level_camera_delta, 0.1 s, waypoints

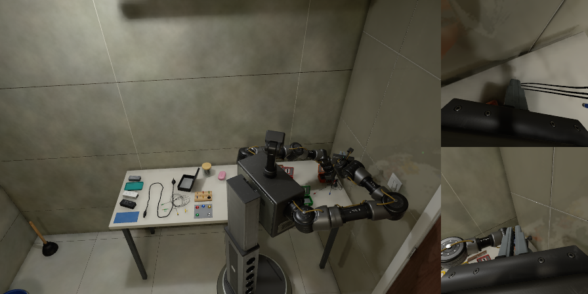R 675 1058 1264, 34 24 91, 94 1 -35, 5. L 788 1501 1439, 43 86 -29, -55 0 -83, 0. Base. Camera 2318, -2 61 79, 100 4 0

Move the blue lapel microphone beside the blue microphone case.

R499491499501500500495 L500501499500498499500 B501500500
